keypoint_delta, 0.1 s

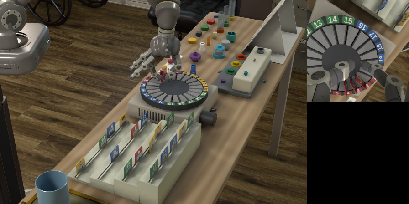R 37 935 1653, -5 100 -1, -100 -5 -2, 12, tips 0 -18 176, 30 121 160, 0 17 178, -30 124 157. Base. Camera 1104, 0 54 84, 100 0 0

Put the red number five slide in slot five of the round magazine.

R490499448494500498503501502t500500500i500504496m500500500r500500500 B500500500
